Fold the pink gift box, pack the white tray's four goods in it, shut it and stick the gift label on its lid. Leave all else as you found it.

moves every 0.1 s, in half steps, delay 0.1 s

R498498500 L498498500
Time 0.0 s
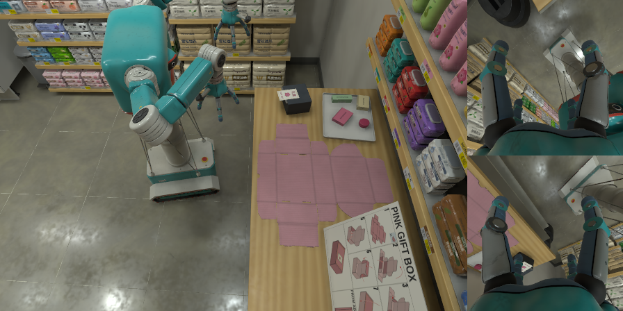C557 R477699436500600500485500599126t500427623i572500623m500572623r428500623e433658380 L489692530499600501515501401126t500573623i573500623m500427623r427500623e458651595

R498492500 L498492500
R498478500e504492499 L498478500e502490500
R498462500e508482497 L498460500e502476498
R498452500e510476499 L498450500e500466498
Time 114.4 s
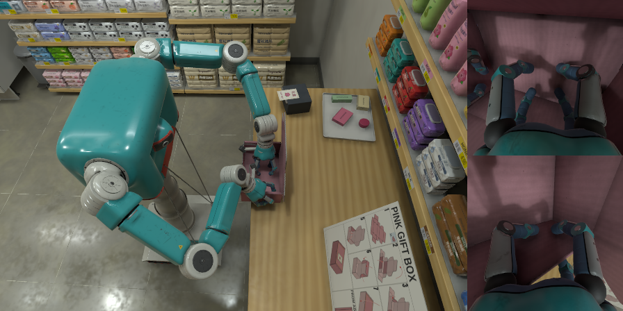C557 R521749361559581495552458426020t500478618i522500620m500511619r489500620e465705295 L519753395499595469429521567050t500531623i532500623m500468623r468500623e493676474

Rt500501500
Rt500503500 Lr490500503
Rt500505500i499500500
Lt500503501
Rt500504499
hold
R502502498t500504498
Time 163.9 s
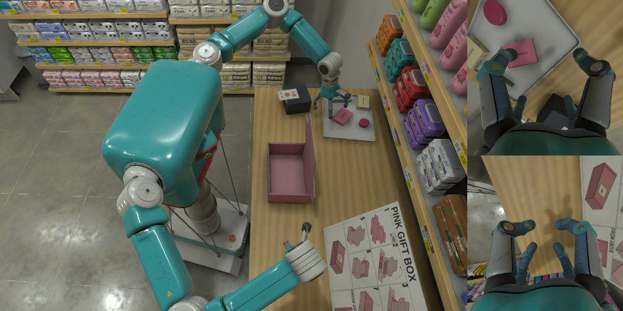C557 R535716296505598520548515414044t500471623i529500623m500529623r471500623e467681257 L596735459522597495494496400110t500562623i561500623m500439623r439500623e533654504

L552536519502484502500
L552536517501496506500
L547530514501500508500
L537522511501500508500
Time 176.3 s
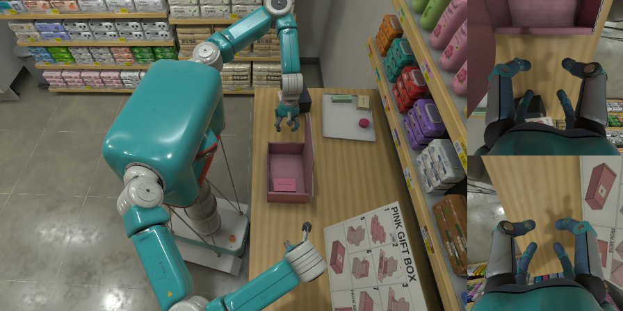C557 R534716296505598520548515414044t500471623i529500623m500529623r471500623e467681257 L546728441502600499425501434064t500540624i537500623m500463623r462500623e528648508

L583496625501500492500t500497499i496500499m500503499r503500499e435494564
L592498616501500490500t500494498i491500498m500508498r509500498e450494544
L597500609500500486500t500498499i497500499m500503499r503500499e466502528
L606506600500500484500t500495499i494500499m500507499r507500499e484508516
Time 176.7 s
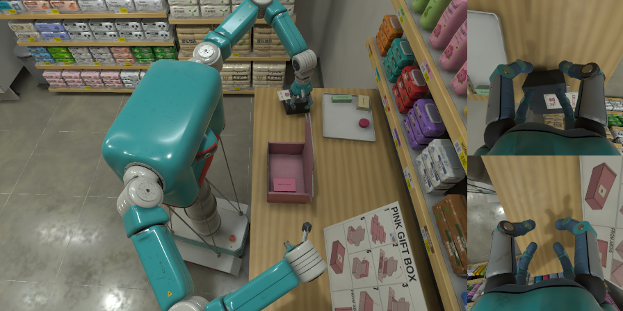C557 R534716296505598520548515414044t500471623i529500623m500529623r471500623e467681257 L566728467510600498426506433053t500535622i531500622m500468622r469500622e516647519

L615514593500500484500t500500501i504500501m500496501r496500501e506512499
L625522580500500486500e531524482
L629530563500498488500i505500501
L625540546501496490500
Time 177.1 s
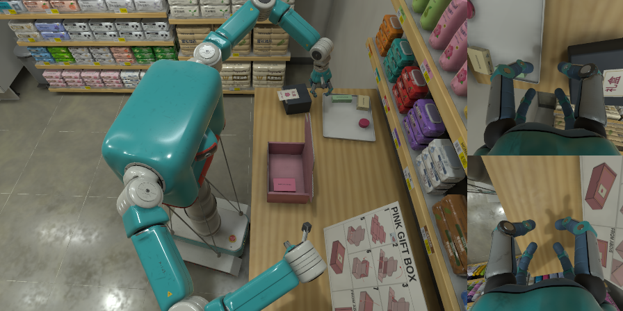C557 R534716296505598520548515414044t500471623i529500623m500529623r471500623e467681257 L593733485519598498427513433056t500535623i534500623m500466623r466500623e522653516

L611548534501498494500
L582546520500498500500
L553540513500500504500
L526524503
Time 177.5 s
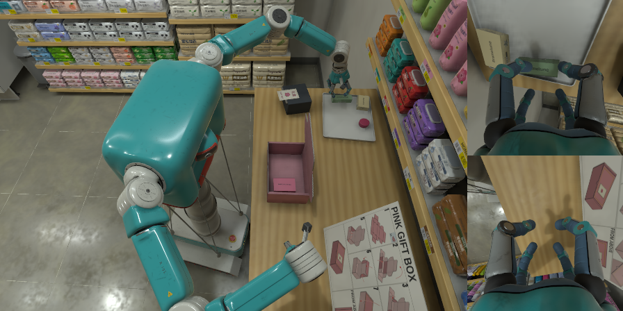C557 R535716296505598520548515414044t500471623i529500623m500529623r471500623e467681257 L612743491520598498428513432057t500535623i535500623m500465623r465500623e534665503

L508508501502500500500
L500498498
hold
hold
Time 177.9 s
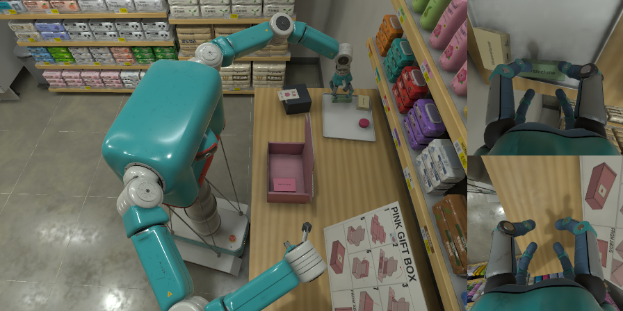C557 R534716296505598520548515414044t500471623i529500623m500529623r471500623e467681257 L613745491519598499428513432057t500535623i535500623m500465623r465500623e535667502

hold
L502508498499500506500
L504522497499498510500
L503530494501498510500
L500530498501500508500
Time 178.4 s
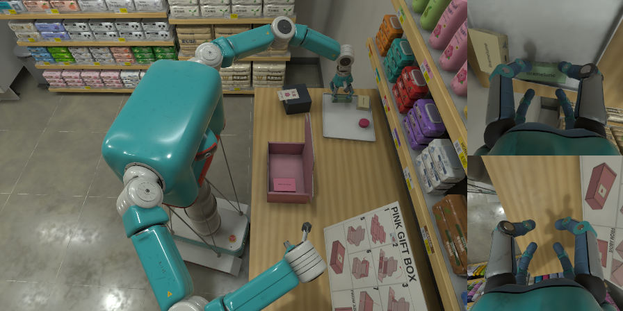C557 R535716296505598520548515414044t500471623i529500623m500529623r471500623e467681257 L614748490515599499428510431057t500535623i535500623m500465623r465500623e538672496

L498520500499500506500
L498510502
L498502500
hold
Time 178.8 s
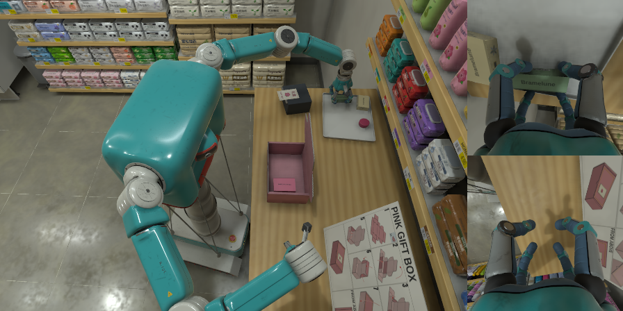C557 R535716296505598520548515414044t500471623i529500623m500529623r471500623e467681257 L614753490511599499428507431057t500535623i535500623m500465623r465500623e539675493

hold
hold
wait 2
L500496502
hold
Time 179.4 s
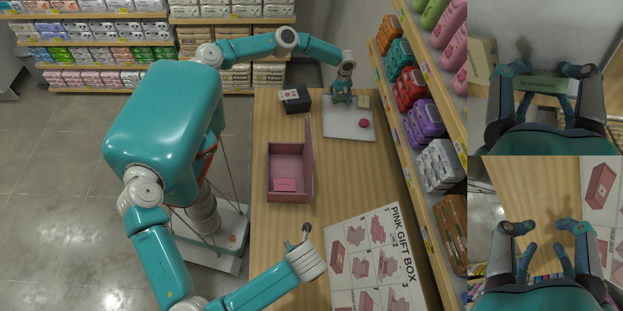C557 R535716296505598520548515414044t500471623i529500623m500529623r471500623e467681257 L614753490511599499428507431057t500535623i535500623m500465623r465500623e539675493

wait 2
Lt500495500i495500500m500504500r505500500
hold
Lt500495500i495500500m500504500r505500500
L498496500t500495500i495500500m500504500r505500500
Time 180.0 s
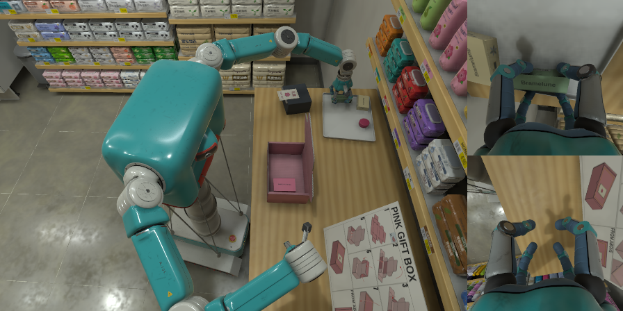C557 R535716296505598520548515414044t500471623i529500623m500529623r471500623e467681257 L614753490511599499428507431050t500531623i531500623m500468623r468500623e540675493

Lt500495500i495500500m500504500r505500500
Lt500499500i495500500m500504500r501500500
Lt500498500i498500500m500501500r502500500
Lt500495498i494500498m500506498r508500498
Lt500491497i489500496m500511497r513500496
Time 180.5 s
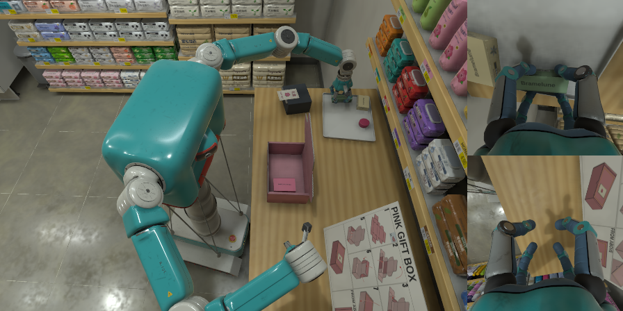C557 R535716296505598520548515414044t500471623i529500623m500529623r471500623e467681257 L614753490511599499428507431044t500528624i528500624m500470623r471500624e539675493

Lt500490496i486500495m500514496r515500495
Li487500495
Lm500512496
hold
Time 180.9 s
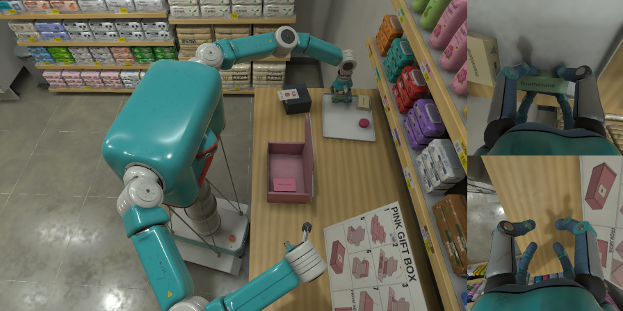C557 R535716296505598520548515414044t500471623i529500623m500529623r471500623e467681257 L614753490511599499428507431041t500526623i526500623m500472623r472500623e539675493

Li489500496
hold
L494486499
L486464498
L470442496
L449428492
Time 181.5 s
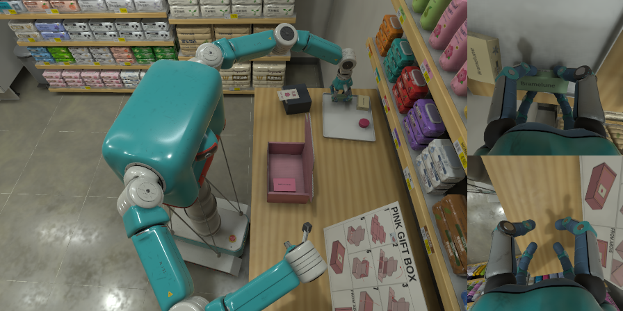C557 R535716296505598520548515414044t500471623i529500623m500529623r471500623e467681257 L612748490511599499428507431041t500526623i526500623m500472623r472500623e537668499

L427424485
L410428477
L399436467e438434557
L391452452500502502500
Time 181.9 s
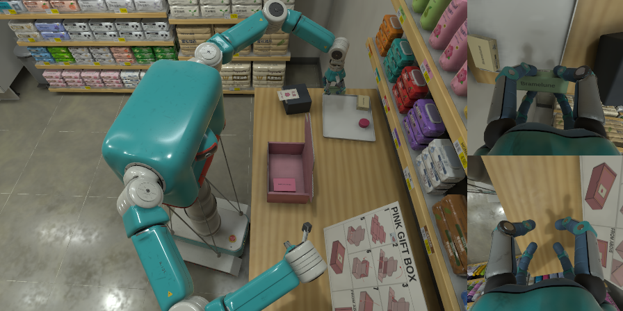C557 R534716296505598520548515414044t500471623i529500623m500529623r471500623e467681258 L596733486512599499428508431041t500526623i526500623m500472623r472500623e524652514

L385470437
L387482423500502502500
L390488410
L396492400500504502500
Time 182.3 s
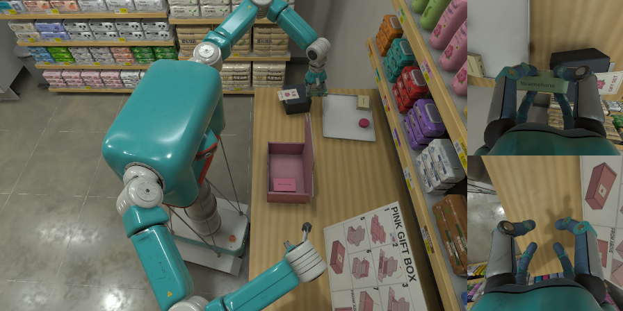C557 R534716296505598520548515414044t500471623i529500623m500529623r471500623e467680258 L572727472511599499427508432041t500526623i526500623m500472623r472500623e516647519

L402496395
L409500390498502502500e543496459
L416502385e560496439
L428502380e573502416
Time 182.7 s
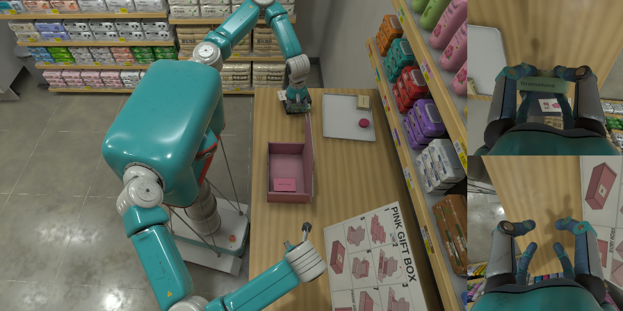C557 R534716296505598520548515414044t500471623i529500623m500529623r471500623e467681257 L551726448511599499426507433041t500526623i526500623m500472623r472500623e525646511

L443502376
L461500364500502500500
L474500356m499512496
L479500346m499512496r514500495e552510341
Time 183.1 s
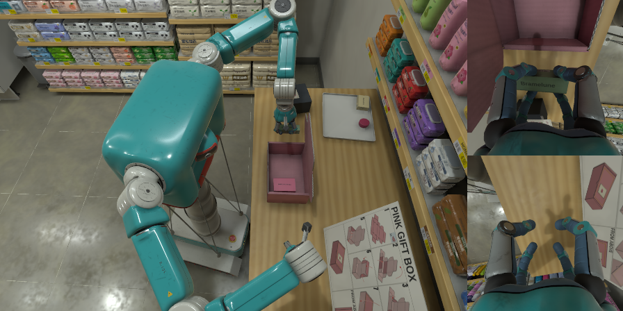C557 R535716296505598520548515414044t500471623i529500623m500529623r471500623e467681257 L540727419511599499425508434041t500526623i526500623m500472623r472500623e542649483

L481500344498500502500m499512496
L483502361m499512496
L486506387m499512496
L491532426m498512496
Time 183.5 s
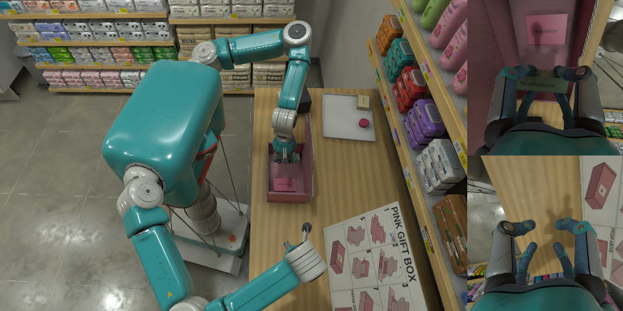C557 R535716296505598520548515414044t500471623i529500623m500529623r471500623e467681257 L536728387510599499425507434041t500526623i526500623m500472623r472500623e546652453

L495562459m498512496
L498578484m498512496
L499578496i489501496m498512496
L498558500i489501496m498512495
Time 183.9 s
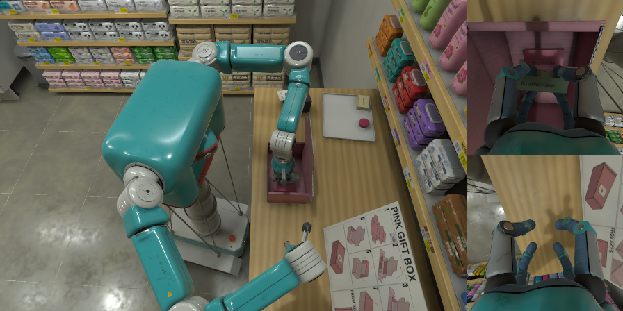C557 R535716296505598520548515414044t500471623i529500623m500529623r471500623e467681257 L535742379510599499425507434041t500526623i526500623m500472623r472500623e546663445

L498534502i489501496m498512495
L498514502i489501496m498512495
Li489501496m498512496r513501495
Li489501496m498511496r513501495
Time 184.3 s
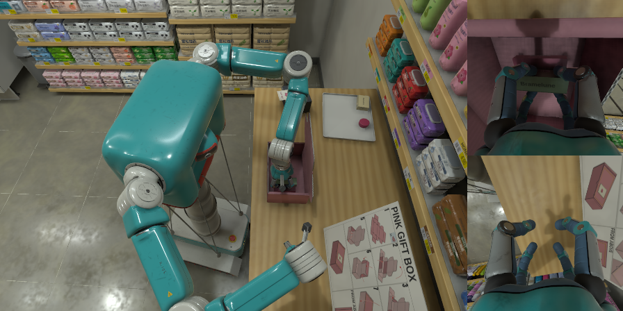C557 R534716296505598520548515414044t500471623i529500623m500529623r471500623e467681257 L535749379511599498425507434040t500526623i526500623m500472622r473500623e546666444

Li489501496m498511496r513501495
Lt500494498i491501497m498509497r511501496
Lt500498499i497500499m499504499r504500499
Lt500501500i501500500m500499500r499500500
Lt500502500i502500500m500498500r498500500
Lt500503500i503500500m500497500r497500500
Lt500504500i504500500m500496500r496500500
Lt500509500i509500500m500491500r492500500
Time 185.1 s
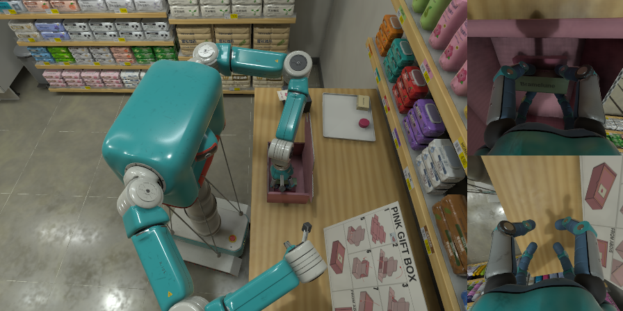C557 R535716296505598520548515414044t500471623i529500623m500529623r471500623e467681257 L535750379511599498425507434048t500530623i530500623m500469622r469500623e546667444

Lm500492501
Lt500505500m500496501
Li502500500r498500500
hold
L500494500
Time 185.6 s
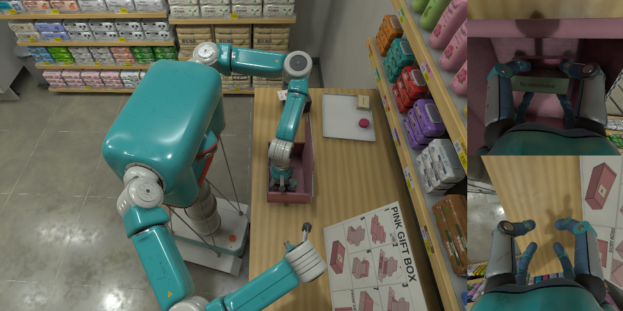C557 R535716296505598520548515414044t500471623i529500623m500529623r471500623e467681257 L535750379511599498425507434062t500537623i537500623m500462623r463500623e546667444

L500488500
L500466502
Re500498500 L500442502e499458506
L503422510
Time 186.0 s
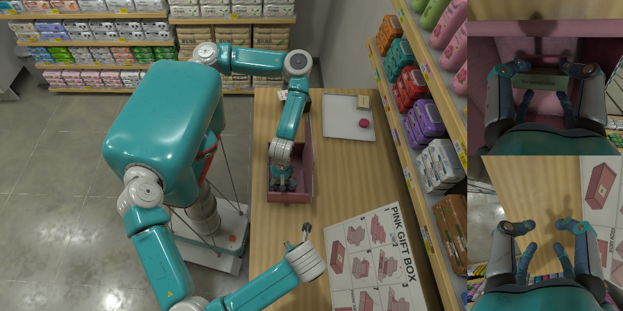C557 R535716296505598520548515414044t500471623i529500623m500529623r471500623e467681257 L536745379511599498425507434061t500537623i537500623m500462623r463500623e546662445

L503412525498500502500
L508428564484500512500
L512454594469502520500
L507478573476502517500
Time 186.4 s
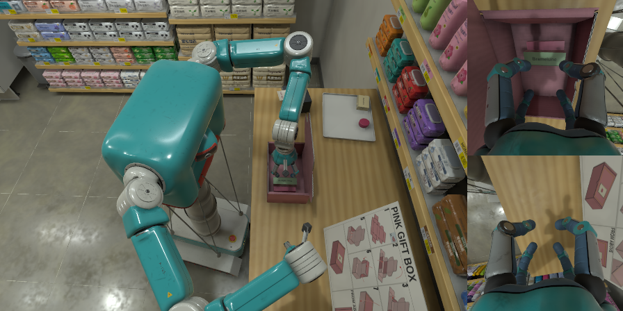C557 R534716295505598520548515414044t500471623i529500623m500529623r471500623e467680257 L537729388505599490425497434061t500537623i537500623m500463623r463500623e546654468

L500492528491500507500
hold
hold
hold
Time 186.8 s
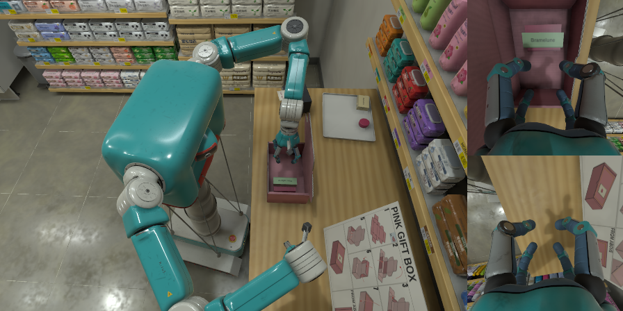C557 R534716295505598520548515414044t500471623i529500623m500529623r471500623e467680257 L538727394499598482425488435061t500537623i537500623m500463623r463500623e545655474

hold
hold
L498500500
hold
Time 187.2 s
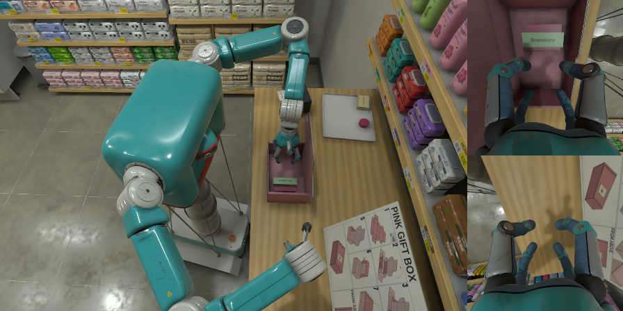C557 R534716296505598520548515414044t500471623i529500623m500529623r471500623e467680257 L538727394499598482425488435061t500537623i537500623m500463623r463500623e545655474

hold
hold
hold
Le501522504
Le503554510
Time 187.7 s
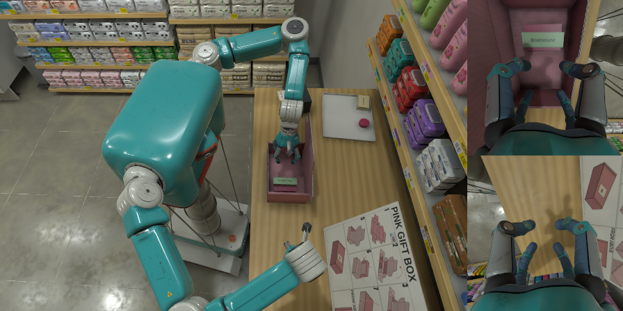C557 R534716296505598520548515414044t500471623i529500623m500529623r471500623e467680257 L538728394499598482425488435061t500537623i537500623m500463623r463500623e546657474

Re498502500 Le502574512
Le499578512
Le495576505
L500498500e492580499
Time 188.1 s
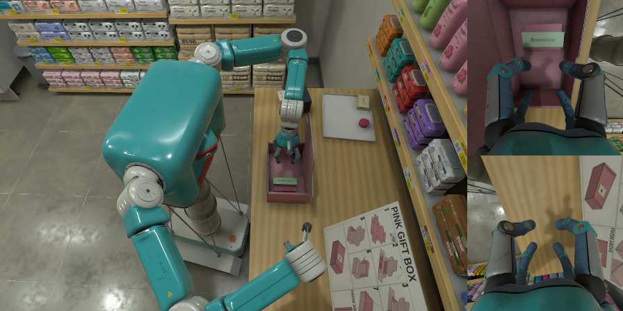C557 R535716296505598520548515414044t500471623i529500623m500529623r471500623e467681257 L538728394499598482425487435061t500537623i537500623m500463623r463500623e545673476

Le489580495
L500498502e485578492
Le483572490
L498498502500500498500e480572483
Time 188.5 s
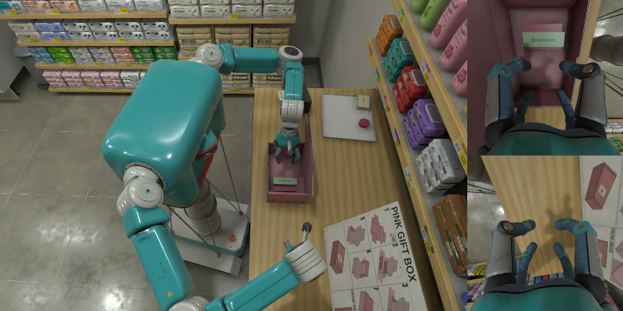C557 R535716296505598520548515414044t500471623i529500623m500529623r471500623e467681257 L538728394499598482425487435061t500537623i537500623m500463623r463500623e542690475

Le484552486
hold
hold
hold
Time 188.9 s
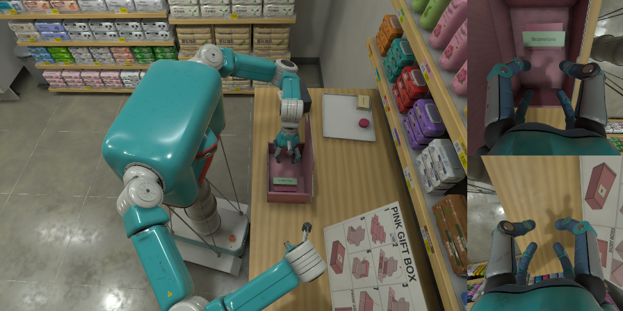C557 R535716296505598520548515414044t500471623i529500623m500529623r471500623e467681257 L538728394499598482425488435061t500537623i537500623m500463623r463500623e540697473

L504496565496498501500t500509500i509500500m500491500r491500500
L510494632490496501500t500517500i517500500m500483500r483500500
L513494657486496500500t500523500i525500500m500476500r476500500
L515494649486494500500t500525500i526500500m500474500r474500500e407476662
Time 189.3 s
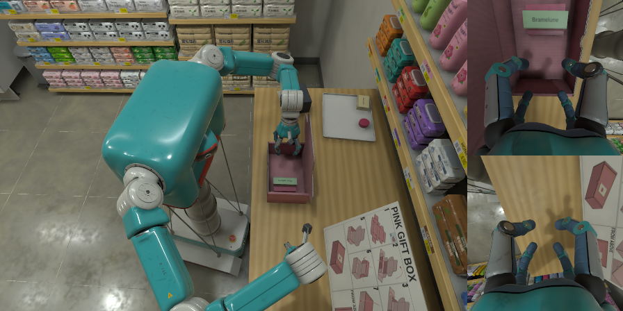C557 R535716296505598520548515414044t500471623i529500623m500529623r471500623e467681257 L540727413499597477426484434083t500549623i547500623m500452624r452500623e531695499

L531494641486488500500t500518500
L549492639484482498500m500490499
L572492634482474498500
L589494622480464498500
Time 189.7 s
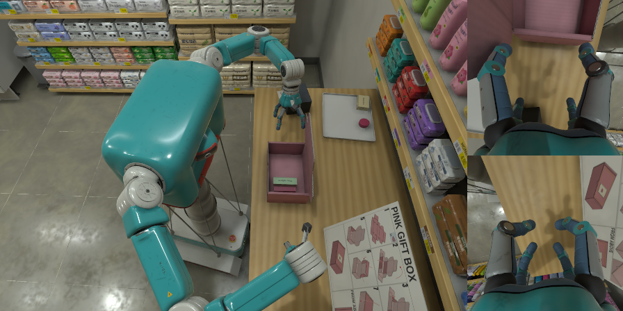C557 R534716296505598520548515414044t500471623i529500623m500529623r471500623e467681257 L549726444503593465434475429126t500570623i569500623m500431623r430500623e508684526

L602496602479454493500t500499500
L610498584477446489500
L622502570473436487500
L636506557472426482500
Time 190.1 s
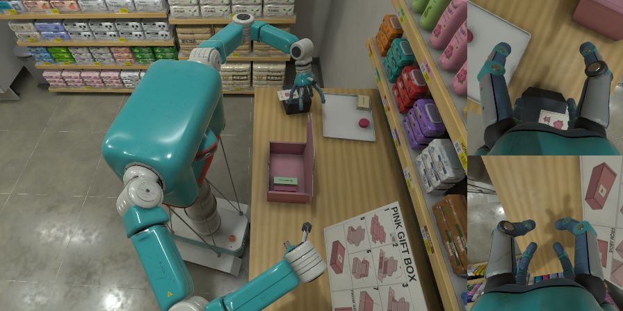C557 R534716296505598520548515414044t500471623i529500623m500529623r471500623e467681257 L573726465524585453462464415126t500569623i569500623m500430623r430500623e501684531

L642510554476424481500e521556474
L644512554480428479500
L644518554485430478500
L643522552489434478500
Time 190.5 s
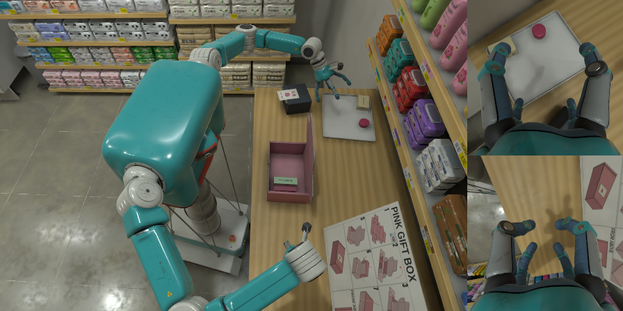C557 R534716296505598520548515414044t500471623i529500623m500529623r471500623e467681257 L606729478559572463506451413126t500569623i569500623m500430623r430500623e508695523

L629526534494450483500
L609526512497470490500
L588524491
L567520478500496498500
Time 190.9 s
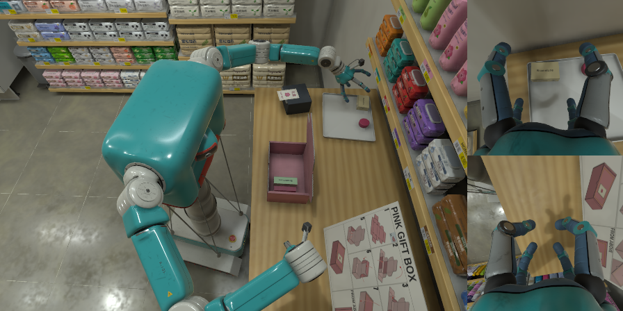C557 R535716296505598520548515414044t500471623i529500623m500529623r471500623e467681257 L633735485574564482527446421126t500569623i569500623m500430623r430500623e523700507

L539510479
L512502487
hold
hold
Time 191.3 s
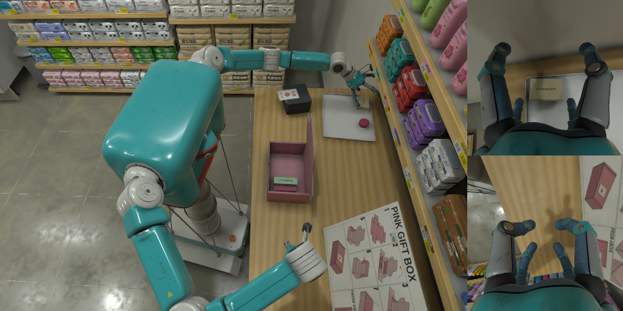C557 R535716296505598520548515414044t500471623i529500623m500529623r471500623e467681257 L640738482575564482528446421126t500569623i569500623m500430623r430500623e528700501

hold
hold
hold
L498496500
hold
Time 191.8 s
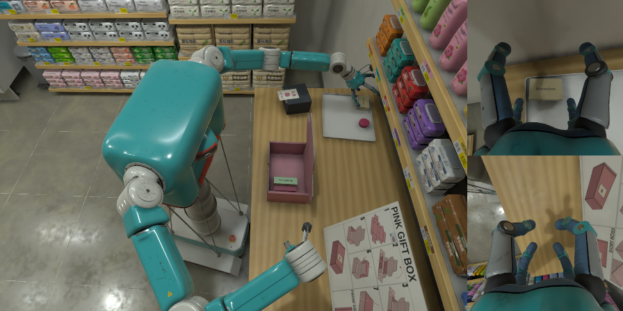C557 R535716296505598520548515414044t500471623i529500623m500529623r471500623e467681257 L640738482575564482528446421126t500569623i569500623m500430623r430500623e528700501

hold
L511504495t500498501i497500501m500503501r503500501
L521514493t500494502i491500503m500509503r509500503
L523518493t500499501i498500501m500502501r502500501
L519516494t500496501i494500502m500506502r506500502
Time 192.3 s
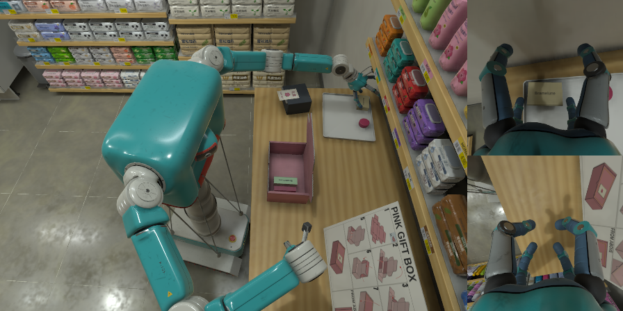C557 R535716296505598520548515414044t500471623i529500623m500529623r471500623e467681257 L643741481575564482527446421117t500566625i565500625m500435625r435500625e531700495

L511510493t500494501i490500502m500510502r510500502
L503508490t500491501i487500502m500513502r513500502
L499506490i489500501m500511501r511500501
L498504488t500495500i493500500m500509500r509500500
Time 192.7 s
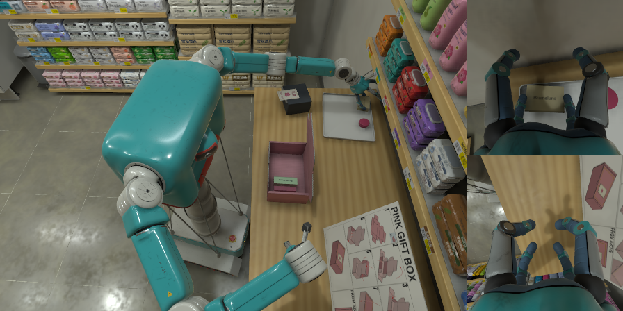C557 R534716296505598520548515414044t500471623i529500623m500529623r471500623e467681257 L645743479575564482527446420103t500558626i554500627m500442626r442500626e533700492

L495508489t500508497i513500496m500490496r490500496
L495510495m500488496r488500496
L494512501t500509498m500488496r487500496
L495504505t500504499m500494498r494500498
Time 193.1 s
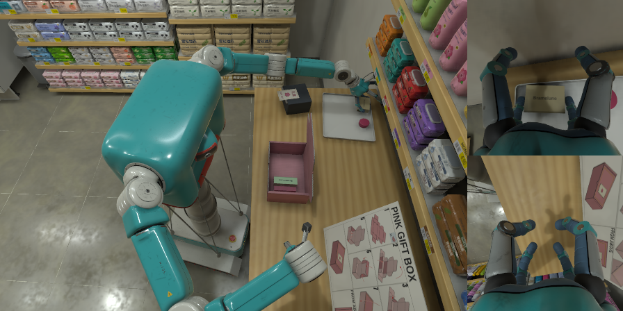C557 R535716296505598520548515414044t500471623i529500623m500529623r471500623e467681257 L645745478575564482527446420120t500566623i564500624m500432623r433500623e533701491

Lt500502500m500500501r499500500
Li501500500m500502501r502500501
Lt500499500m500503501r503500501
Lt500499500
Lt500495500i495500500m500505500r505500500
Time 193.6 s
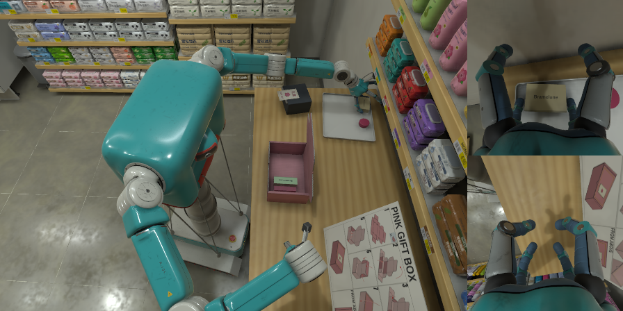C557 R535716296505598520548515414044t500471623i529500623m500529623r471500623e467681257 L644745478575564482527446421120t500567623i567500623m500433623r433500623e532701492

L502496500t500488500i488500500m500512500r512500500
L504496499
L502496498t500498501i496500501m500505501r505500501
Lt500499501i494500502m500509502r509500502
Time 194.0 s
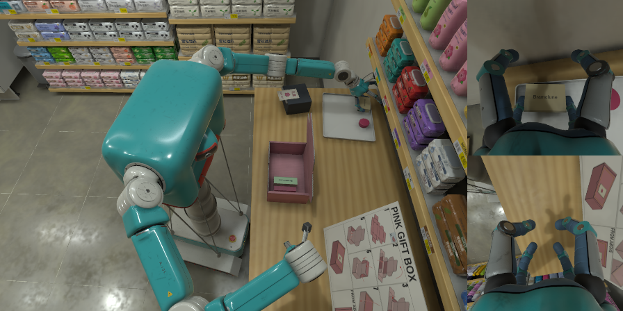C557 R535716296505598520548515414044t500471623i529500623m500529623r471500623e467681257 L645745478575564482528446421103t500556623i556500623m500440623r440500623e533700491

Lt500497501i490500502m500513502r513500502
Lt500495501m500514502r514500502
hold
hold
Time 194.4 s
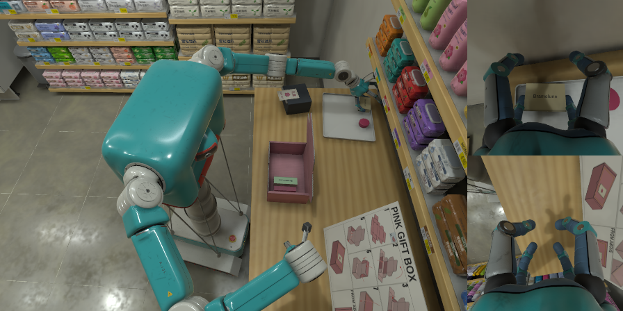C557 R535716296505598520548515414044t500471623i529500623m500529623r471500623e467681257 L645745478575564482528446421099t500553625i547500625m500441624r441500624e533700491

Lt500499500
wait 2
L496488501
L490476501
L478470501500502500500
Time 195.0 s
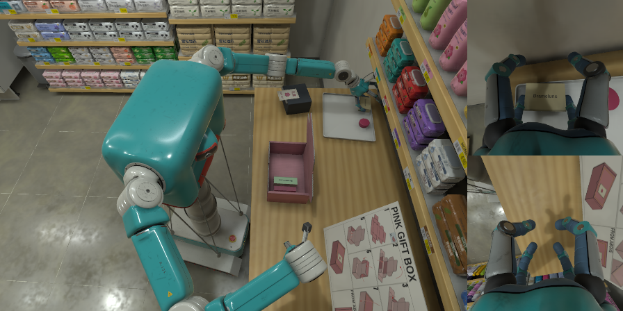C557 R535716296505598520548515414044t500471623i529500623m500529623r471500623e467681257 L645744478575564482528446421098t500553625i547500625m500441624r441500624e532700493

L464472501
L443472503500504500500
L423472500500506500500e438514573
L412472497500514500500
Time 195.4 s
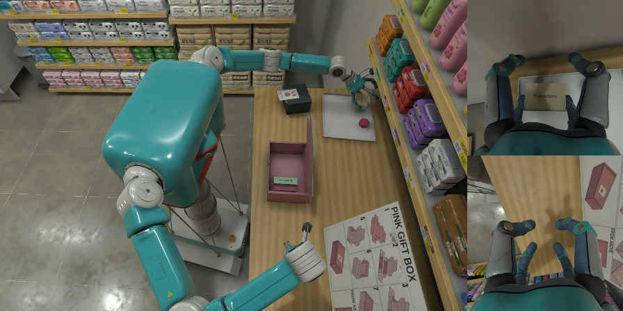C557 R535716296505598520548515414044t500471623i529500623m500529623r471500623e467681257 L635738479574564481526446420098t500553625i547500625m500441624r441500624e522702506

L412470491500524500500
L433476490500524500500
L467486492500516500500
L488492497
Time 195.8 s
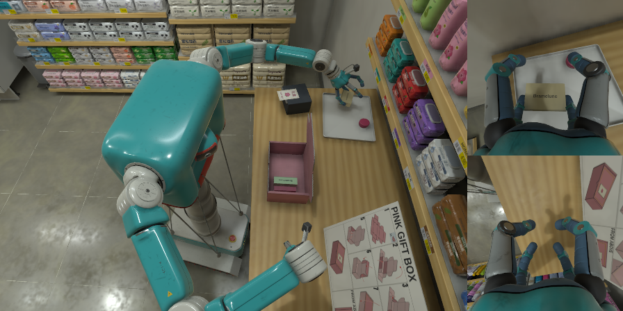C557 R534716296505598520548515414044t500471623i529500623m500529623r471500623e467681257 L619733477571564471514446417098t500553625i547500625m500441624r441500624e513700517

hold
hold
L492492499500504500500
L455470488500522500500
